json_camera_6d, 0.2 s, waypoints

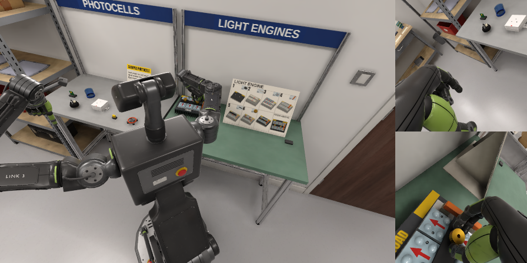R -1 -215 1342, -4 70 71, 98 18 -12, 22, tips 16 27 124, 24 65 125, 6 64 125, -10 43 56, -22 41 51. L -607 -57 777, -5 71 70, 74 49 -45, 36, tips 15 -12 124, 15 -82 125, 6 -43 74, -10 -40 66, -22 -39 59. Base. Camera 870, 5 -71 -70
{"right": {"position": [-0.001, -0.215, 1.342], "rotation": [0.216, -0.689, 0.692, 0.975, 0.183, -0.123], "gripper": 0.022, "thumb": [0.016, 0.027, 0.124], "index": [0.024, 0.065, 0.125], "middle": [0.006, 0.064, 0.125], "ring": [-0.010, 0.043, 0.056], "little": [-0.022, 0.041, 0.051]}, "left": {"position": [-0.607, -0.057, 0.777], "rotation": [0.669, -0.499, 0.551, 0.742, 0.494, -0.454], "gripper": 0.036, "thumb": [0.015, -0.012, 0.124], "index": [0.015, -0.082, 0.125], "middle": [0.006, -0.043, 0.074], "ring": [-0.010, -0.040, 0.066], "little": [-0.022, -0.039, 0.059]}, "base": [0.000, 0.000, 0.000]}

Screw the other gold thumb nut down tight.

{"right": {"position": [0.001, -0.215, 1.342], "rotation": [-0.585, -0.593, 0.554, 0.810, -0.388, 0.440], "gripper": 0.027, "thumb": [0.015, 0.025, 0.124], "index": [0.024, 0.067, 0.125], "middle": [0.006, 0.067, 0.125], "ring": [-0.010, 0.043, 0.056], "little": [-0.021, 0.041, 0.051]}, "left": {"position": [-0.607, -0.057, 0.777], "rotation": [0.669, -0.500, 0.550, 0.742, 0.495, -0.453], "gripper": 0.036, "thumb": [0.015, -0.012, 0.124], "index": [0.015, -0.081, 0.125], "middle": [0.006, -0.044, 0.074], "ring": [-0.010, -0.040, 0.066], "little": [-0.021, -0.039, 0.060]}, "base": [0.000, 0.000, 0.001]}
